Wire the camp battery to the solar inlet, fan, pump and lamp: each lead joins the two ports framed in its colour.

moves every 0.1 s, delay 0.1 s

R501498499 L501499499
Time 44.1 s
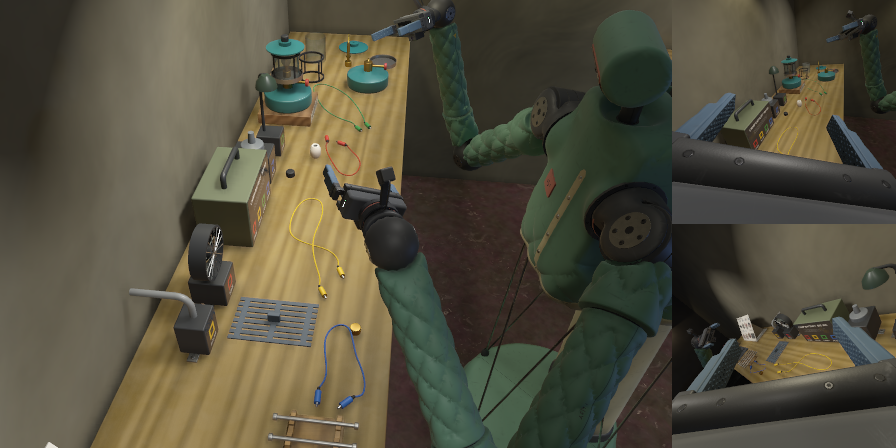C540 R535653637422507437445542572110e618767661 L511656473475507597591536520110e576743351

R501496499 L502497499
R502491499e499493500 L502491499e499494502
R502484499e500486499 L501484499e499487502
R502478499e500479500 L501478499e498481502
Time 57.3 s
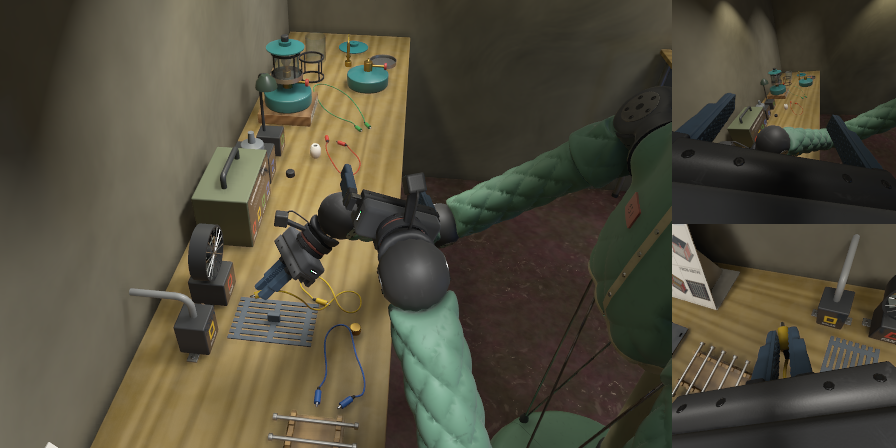C540 R464701436428563472463500593013e571736531 L520625427489507599593536508110e567712298

R485537518500518500500e486468538
R486536516500517499500e476449543
R485538517500518500500e470437539
R485539517500517500500e472443524
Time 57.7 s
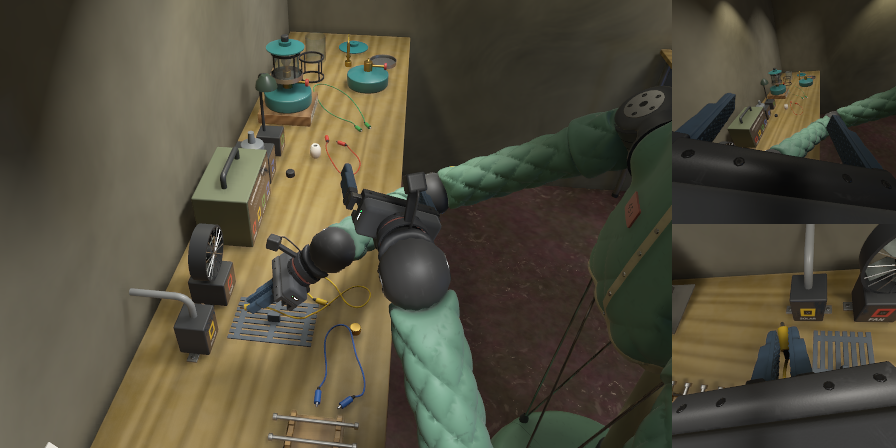C540 R457718443422563493490499600013e566723547 L520624427489507599593536508110e567712298

R486539514499513499500e477456509
R486539511499510499500e482469499
R484536507500507499500e486483490
R483531504e489490488
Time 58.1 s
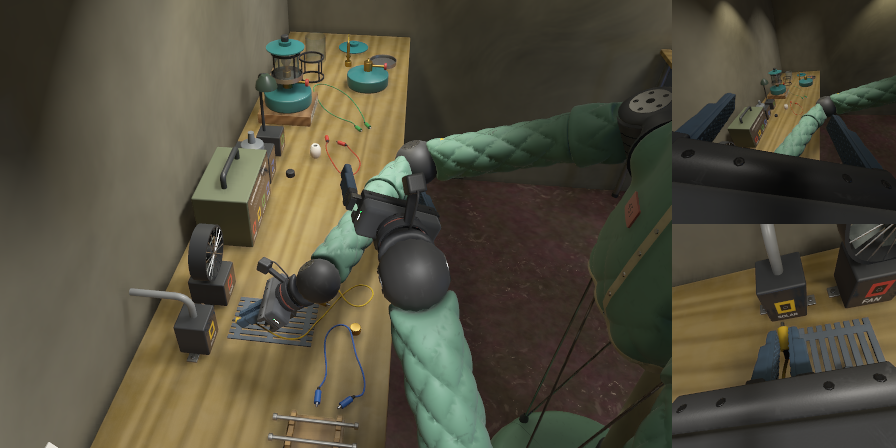C540 R449736449422563508510499600013e556703554 L520625427489507599593536508110e567712298

R483522502500501500500e489488489
R484513503e488484490
R490504502e492490492
Re496498493
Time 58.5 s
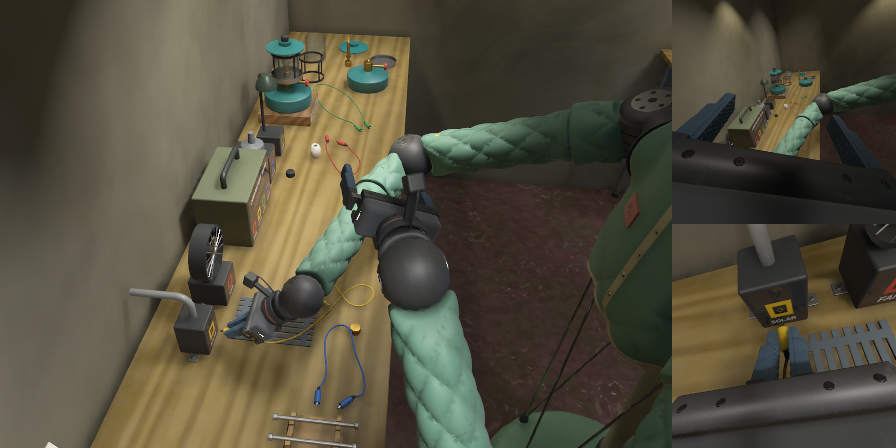C540 R441746450423563510512499599013e552697551 L519625427489507599593536508110e567712298

hold
hold
hold
R499499501
R496499501499501499500
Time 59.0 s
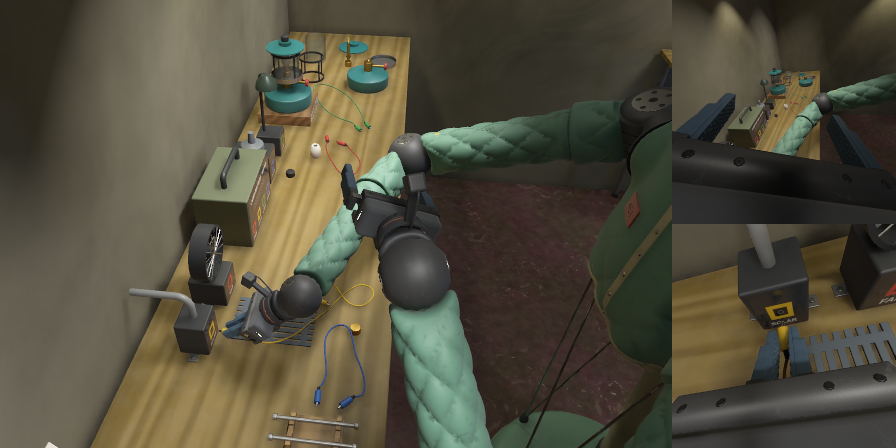C540 R441745450423563510512499599013e551695551 L520624427489507599593536508110e567712298

R495498501
R496498501
R496498502
R495498502
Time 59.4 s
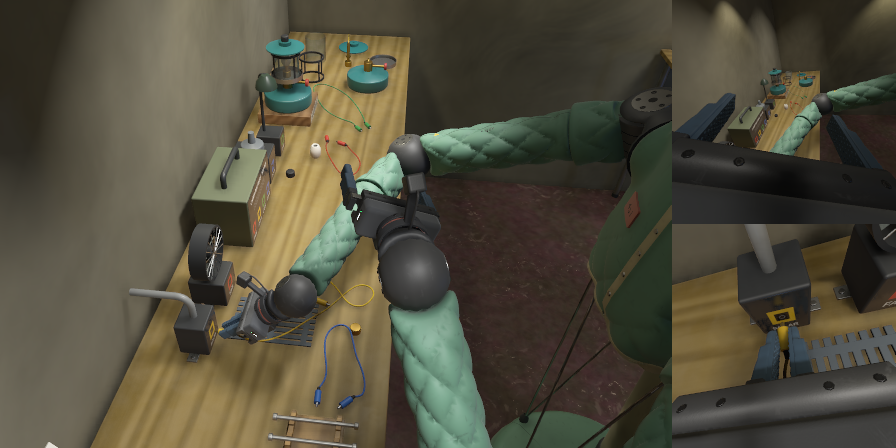C540 R439746450424564510513500599013e550695550 L519625427489507599593536508110e567712298

R495498502
R496498501
R496498502
R493498502
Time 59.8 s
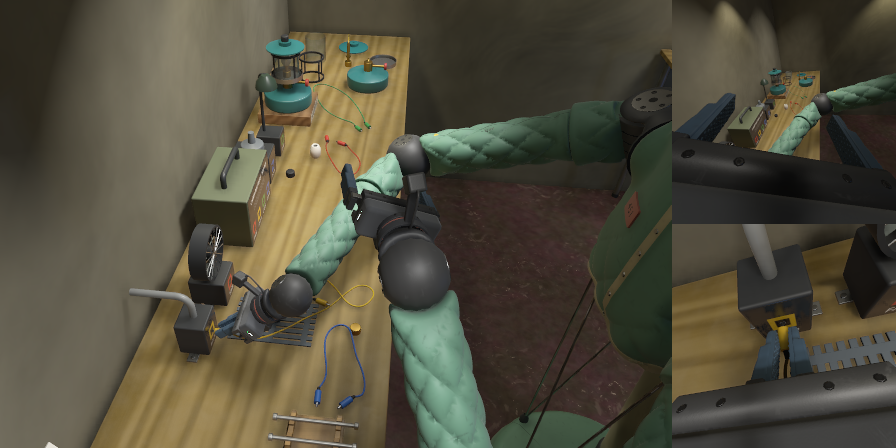C540 R437746450424564510513500599013e550695549 L520624427489507599593536508110e567712298

R492498502
R492499501
R489499502500500502500
R489499502
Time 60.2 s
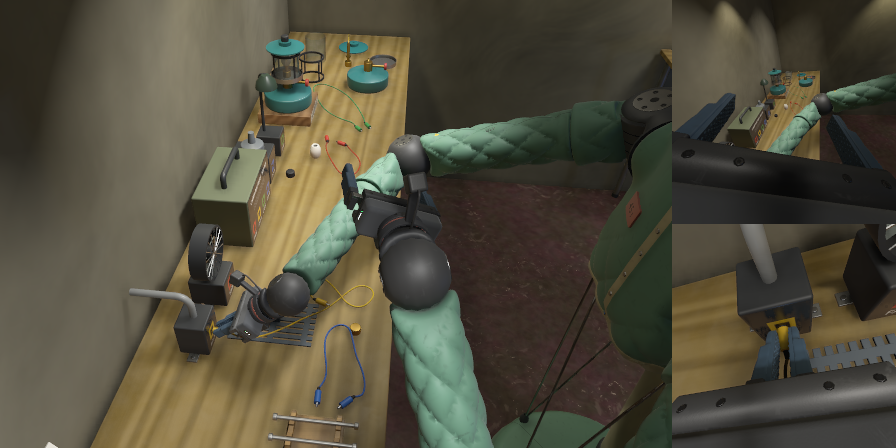C540 R436746450424565510513500599013e549695548 L520624427489507599593536508110e567712298

R501499501500500500500
R500499500500500501500
hold
hold
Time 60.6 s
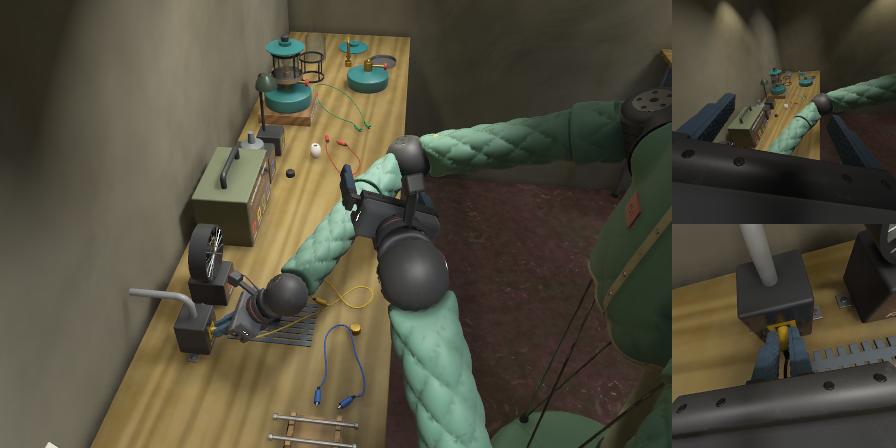C540 R435746450424564511513499599013e549695547 L519625427489507599593536508110e567712298

hold
hold
hold
R502498499500499501500
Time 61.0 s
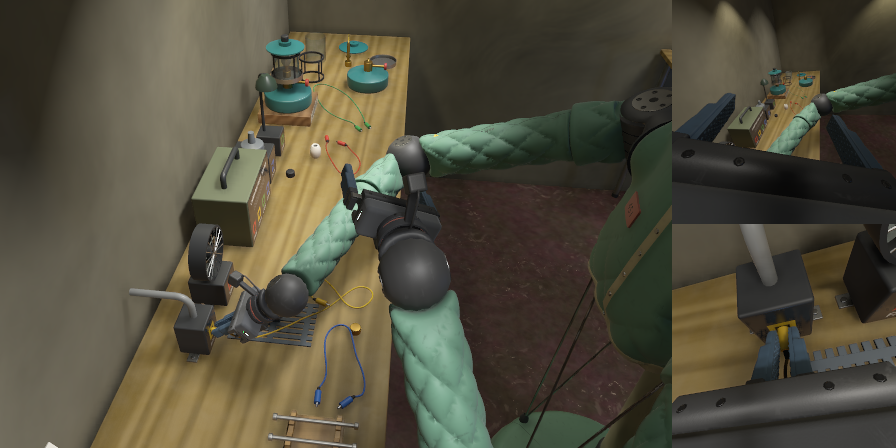C540 R435746450424564511513499599013e549695547 L520624427489507599593536508110e567712298

R503498499
R504498499
hold
R504498499499500500500
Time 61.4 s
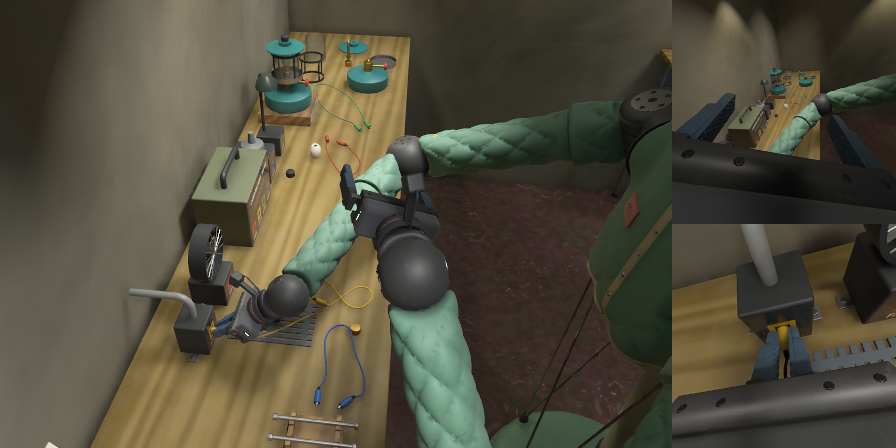C540 R435746451423563511513499599013e550695548 L519625427489507599593536508110e567712298

hold
R502498501500500500500
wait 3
R501498501
hold
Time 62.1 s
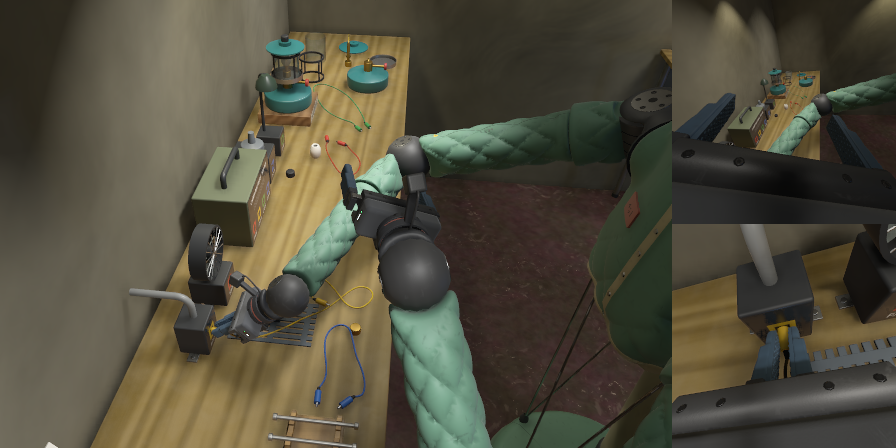C540 R435746451423563511513499599013e550695548 L520625427489507599593536508110e567712298

hold
hold
R501498501500500500514
hold
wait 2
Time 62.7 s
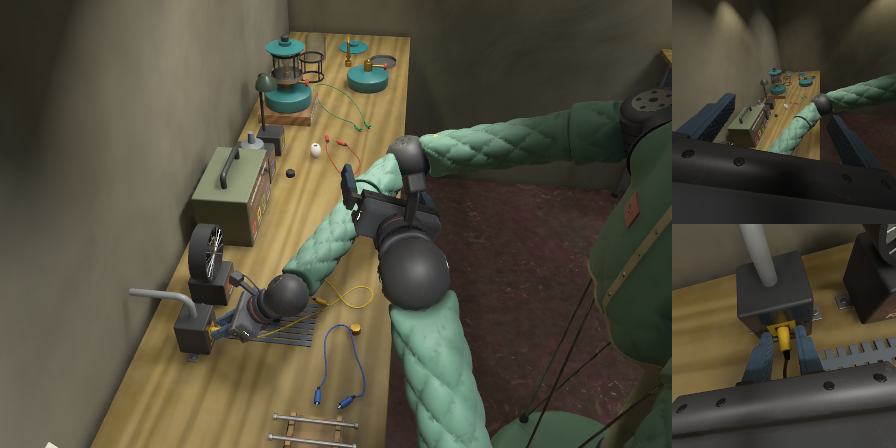C540 R435746451423563511513499599027e550695548 L520625427489507599593536508110e567712298

hold
R508494499
R518487498
R525482499499497499500
R527481502499493498500
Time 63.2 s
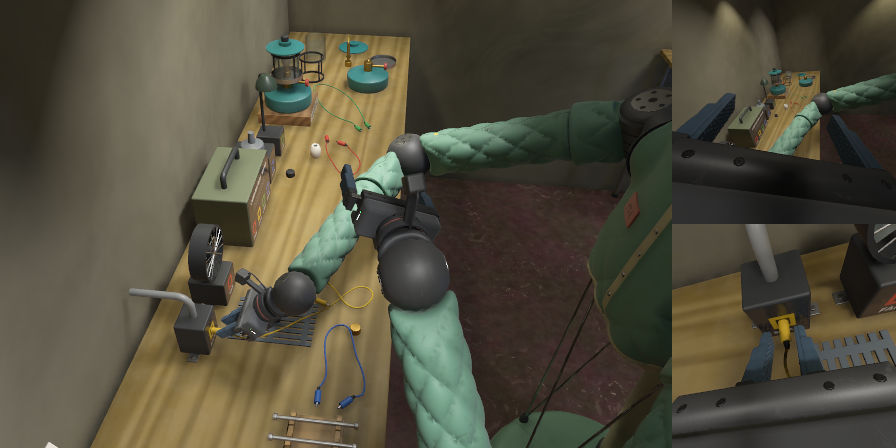C540 R440742450423564510512499599027e550695550 L519625427489507599593536508110e567712298

R523485504500489497500
R517491505500486496500
R512495505500484495500e505487520
R509497504500483495500e504485518
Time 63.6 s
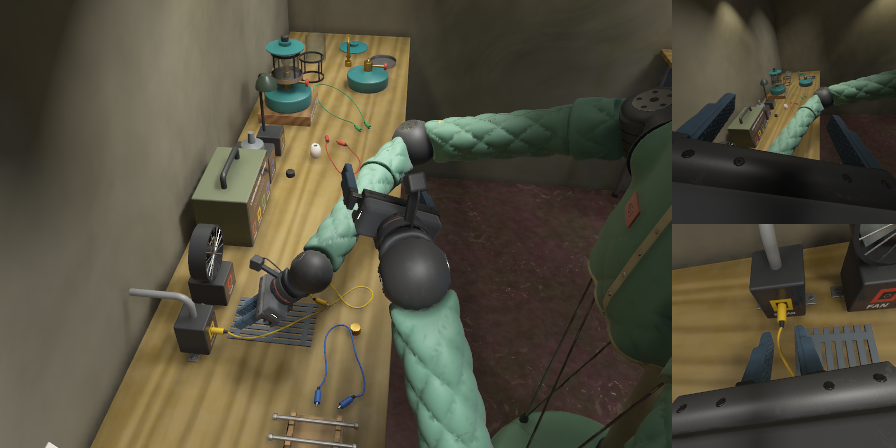C540 R449737451426567496494499600027e554692560 L520624427489507599593536508110e567712298

R509497505500482495500
R509497506501483495500
R510497506501483495500
R510498506501482495500
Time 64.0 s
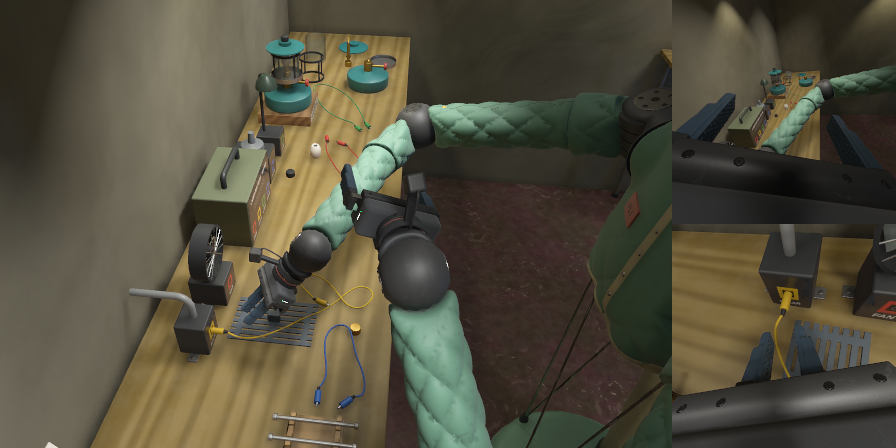C540 R452737453435573479469499595027e557685570 L520625427489507599593536508110e568712298

R509498506502482496500
R509498507502483496500
R510498506502482496500e500483507
R510498507502482496500e499484505
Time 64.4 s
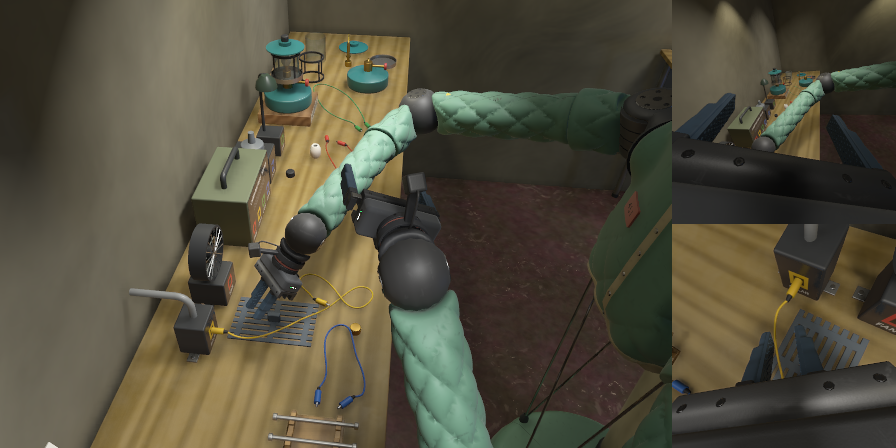C540 R456737456447578465444500583027e559678576 L520625427489507599593536508110e568712298

R510497507502482497500e500487505
R510498507502482498500
R510497508502482498500
R511498508502482498500
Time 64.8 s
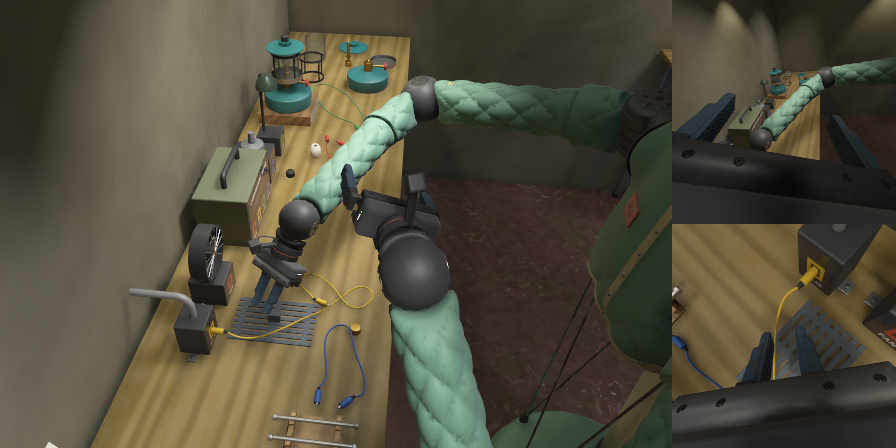C540 R460736459462581455424500565027e560671580 L520625427489507599593536508110e568712298

R511498507501482498500
R511498507501482499500
R511498508501482500500
R511498508501481500500
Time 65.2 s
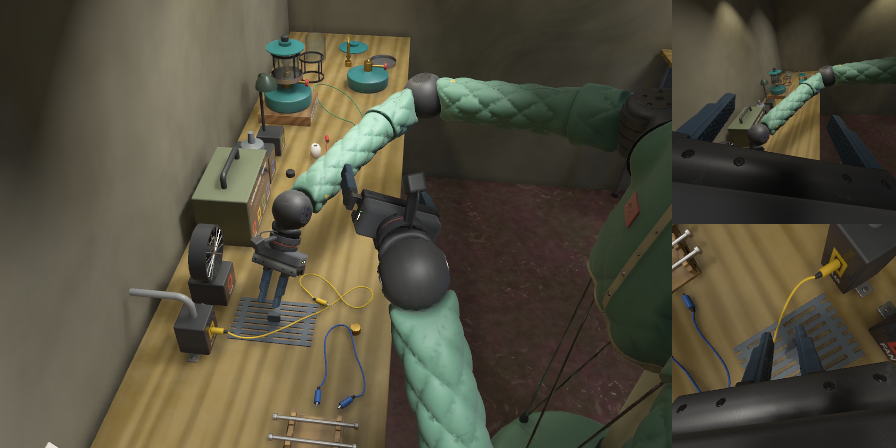C540 R464736462476582448409500542027e561670583 L520625427489507599593536508110e568712298

R510497509501482499500
R510497509501482499500
R510497509500482500500
R510498508499482500500
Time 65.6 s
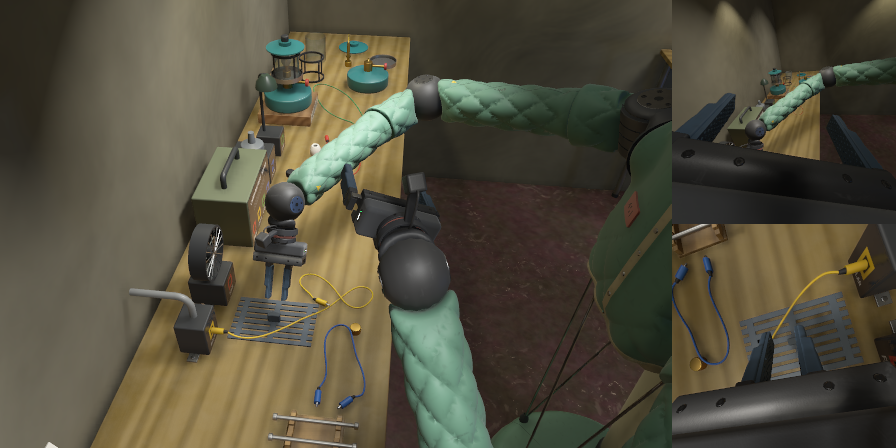C540 R468735465492583445401500515027e563672584 L520625427489507599593536508110e568712298

R510498509499482500500e497506494
R511497508499482500500e496505493
R511496509498481500500e496505493
R511497508498482500500e495508491
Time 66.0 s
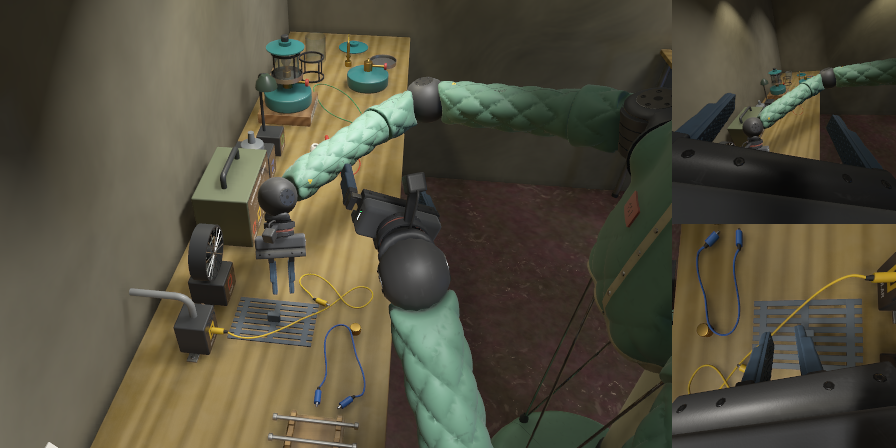C540 R473735469508582444401501487027e563673583 L520625427489507599593536508110e568712298

R510497509498482500500e494507490
R510497510498482499500
R510497510498482499500
R511498509497482498500
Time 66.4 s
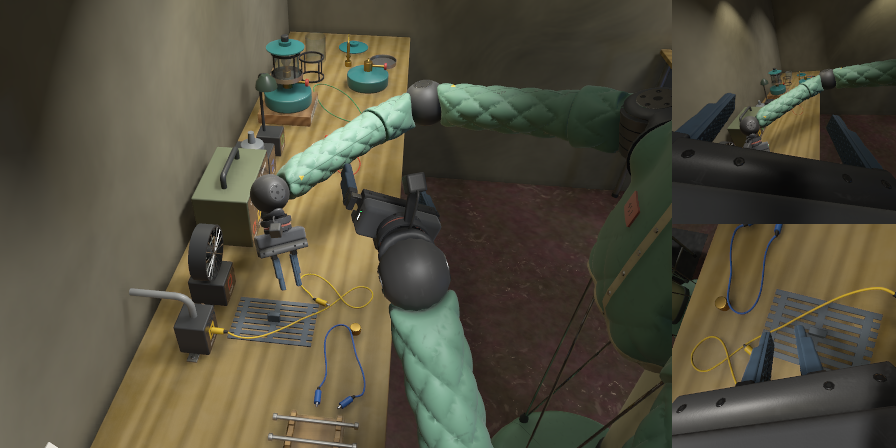C540 R476734473524580445408500461027e562675582 L520625427489507599593536508110e568712298

R511498508497483498500
R510498509498483498500
R511498509497483498500
R511499510497483497500
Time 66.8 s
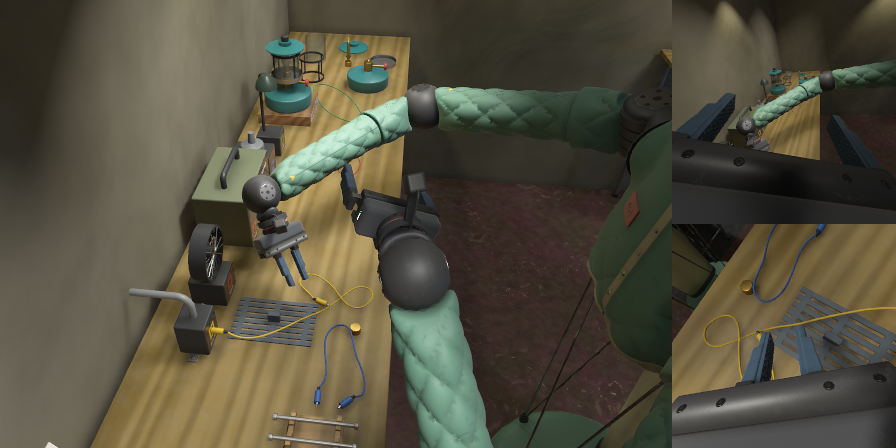C540 R481734476540577451422500437027e561676579 L520625427489507599593536508110e568712298

R511500510498483497500
R511501509498483497500
R512505509498483497500
R513510510498484497500
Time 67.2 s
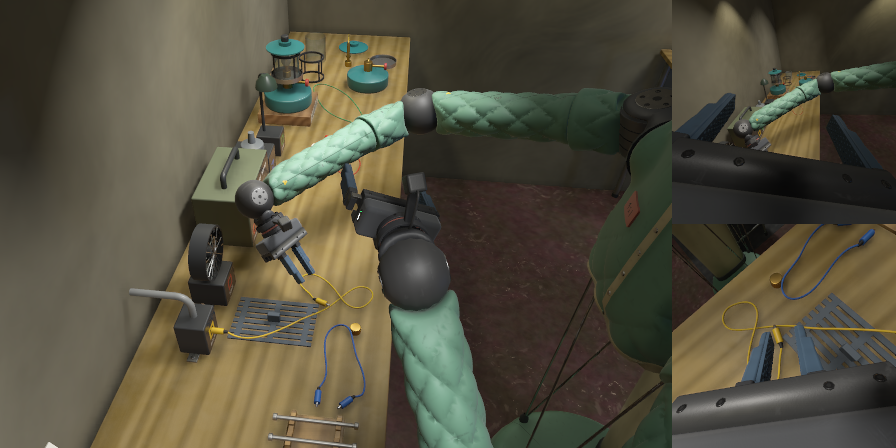C540 R485735480555573460441501419027e558677576 L520625427489507599593536508110e568712298

R513514507498488498500
R510517503499494499500e495508489
R507514501
R503505500
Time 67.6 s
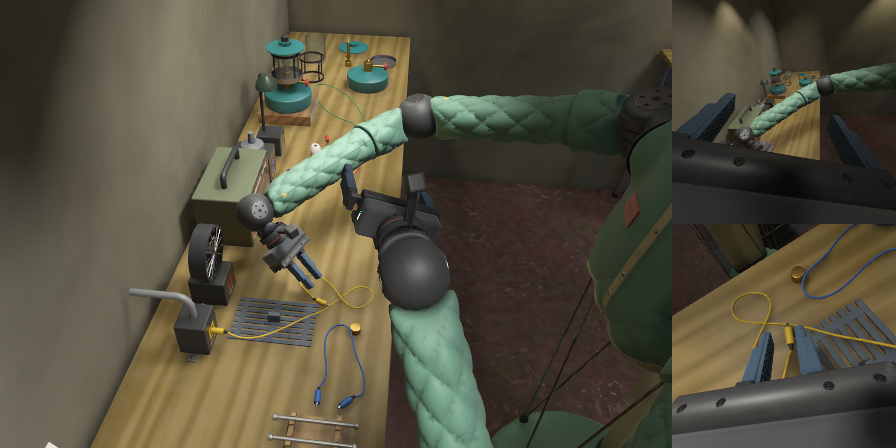C540 R490742482563570467453500412027e557680573 L520624427489507599593536508110e568712298

hold
hold
R502501500
R506509498
R509518496
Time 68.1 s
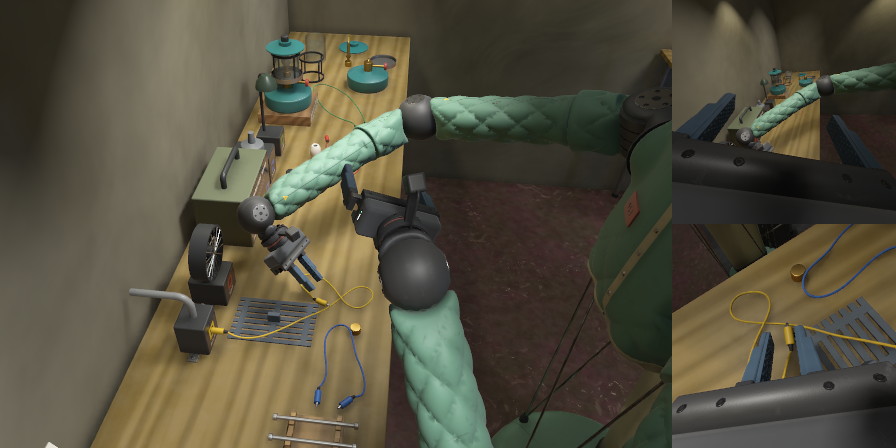C540 R490743482563571467453500412027e557681573 L520625427489507599593536508110e568712298

R509521495500501500500
R507520497
R507512504500501501500
R507505509
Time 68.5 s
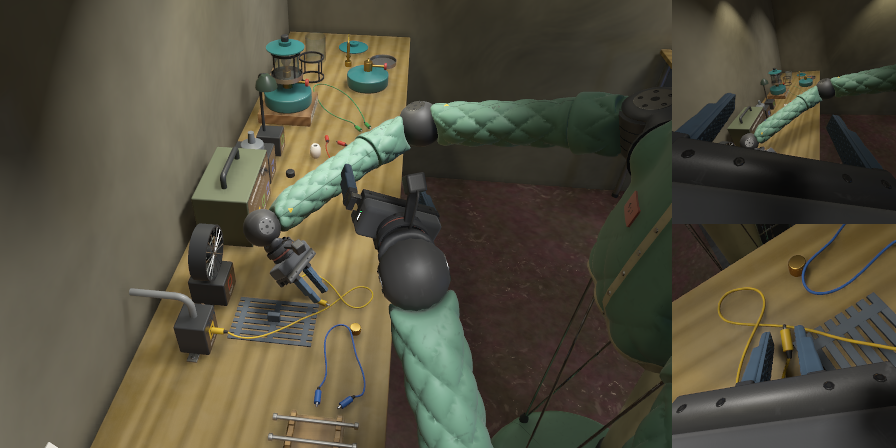C540 R493752480563570467453501412027e559685572 L520625427489507599593536508110e568712298

R507500511
R507499510
R504498507
R502498503
